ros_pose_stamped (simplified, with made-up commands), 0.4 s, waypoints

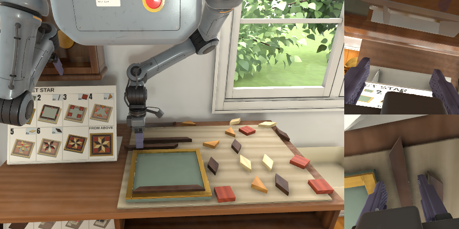R 237 23 46, 0 0 -100, 100 2 0, 50. L 336 381 323, 56 0 -83, 0 -100 0, 94. Base. Camera -678 -65 595, 90 -5 -42, -5 -100 0
right_pose: {position: {x: 0.2368, y: 0.0230, z: 0.0460}, orientation: {x: 0.701, y: 0.713, z: 0.000, w: 0.000}}
right_gripper: {position: 0.0496}
left_pose: {position: {x: 0.3357, y: 0.3808, z: 0.3234}, orientation: {x: 0.956, y: 0.000, z: 0.295, w: 0.001}}
left_gripper: {position: 0.0940}
base: {forward: 0.0000, left: 0.0000, turn_left: 0.000}

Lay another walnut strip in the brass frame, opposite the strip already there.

right_pose: {position: {x: 0.2367, y: 0.0239, z: 0.0298}, orientation: {x: 0.701, y: 0.713, z: 0.001, w: 0.000}}
right_gripper: {position: 0.0356}
left_pose: {position: {x: 0.3353, y: 0.3798, z: 0.3233}, orientation: {x: 0.956, y: 0.000, z: 0.295, w: 0.002}}
base: {forward: -0.0005, left: -0.0002, turn_left: 0.000}
